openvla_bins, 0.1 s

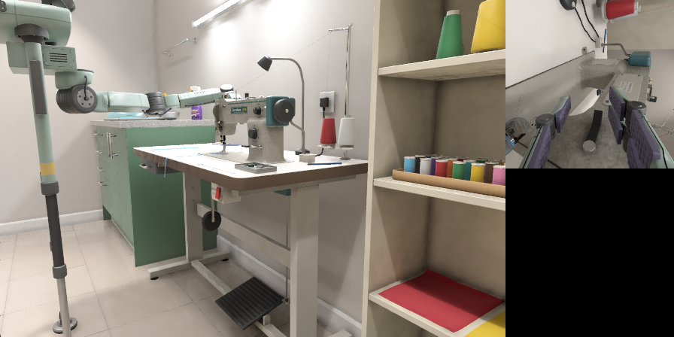R -48 -238 1527, 33 58 -74, 16 -81 -56, 50. Base. Camera 923, -1 -99 -15

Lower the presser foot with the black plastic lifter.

126 134 130 137 127 131 105 128 128 128
